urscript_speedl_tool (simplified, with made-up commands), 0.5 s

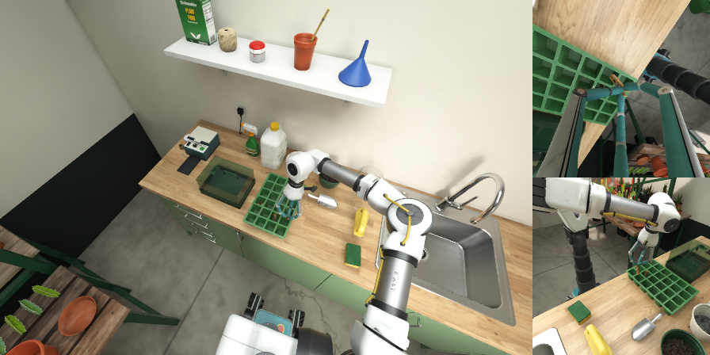R 94 885 423, -8 98 -19, -41 -21 -89, 4, tips 0 -2 198, 11 5 199, -10 5 199. Base. Camera 1943, 0 81 58, 100 0 0

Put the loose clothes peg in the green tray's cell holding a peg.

speedl(in_tool([-0.091, -0.046, -0.044, -0.61, 0.01, -0.01]), a=5)
rq_move(255)
set_thumb([0.000, -0.003, 0.001])
set_index([0.000, 0.003, 0.000])
set_middle([0.000, 0.000, 0.000])
set_base([0.000, 0.000, 0.000])
